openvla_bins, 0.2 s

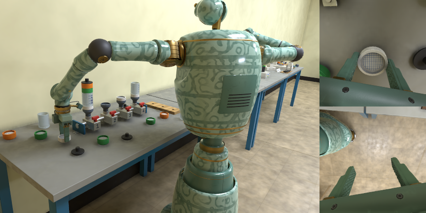R 535 -243 1603, -5 95 30, 35 -26 90, 73. L -442 140 1154, -5 95 30, 60 27 -75, 55. Base. Camera 542, 5 -95 -30

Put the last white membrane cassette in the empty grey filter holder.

128 128 128 128 128 128 170 155 102 128 128 128 128 119 128 128 128
